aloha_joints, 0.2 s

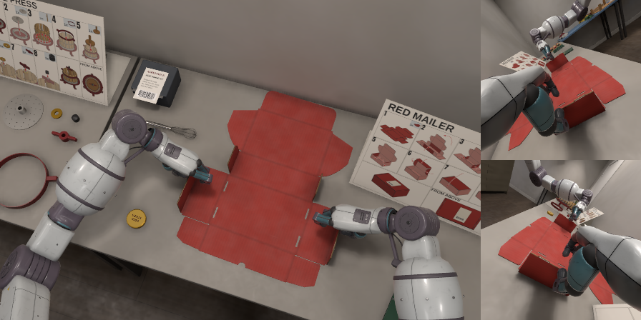R joints 65 43 -39 85 103 -77 -69, 715 -206 878, 0 25 -97, 0 97 25, 19, tips 23 33 128, 25 91 135, 8 54 93. L joints 59 35 -25 84 93 -87 -68, 720 205 878, 0 -25 -97, 0 97 -25, 19, tips 23 -33 127, 25 -91 135, 8 -54 93. Torso joints 473. Base. Camera 325 -127 2194, 35 16 -92, 35 -94 -3
[1.036, 0.613, -0.430, 1.465, 1.615, -1.513, -1.183, 0.16, 0.023, -0.033, 0.127, 0.025, -0.091, 0.135, 0.008, -0.054, 0.093, 1.133, 0.751, -0.676, 1.478, 1.794, -1.349, -1.199, 0.16, 0.023, 0.033, 0.128, 0.025, 0.091, 0.135, 0.008, 0.054, 0.093, 0.473, 0.000, 0.000, 0.000]

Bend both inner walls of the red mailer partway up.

[1.032, 0.596, -0.412, 1.475, 1.642, -1.504, -1.172, 0.22, 0.024, -0.025, 0.135, 0.025, -0.090, 0.135, 0.009, -0.055, 0.093, 1.126, 0.735, -0.655, 1.485, 1.826, -1.344, -1.199, 0.23, 0.024, 0.024, 0.135, 0.025, 0.090, 0.135, 0.008, 0.054, 0.093, 0.472, 0.000, 0.000, 0.000]
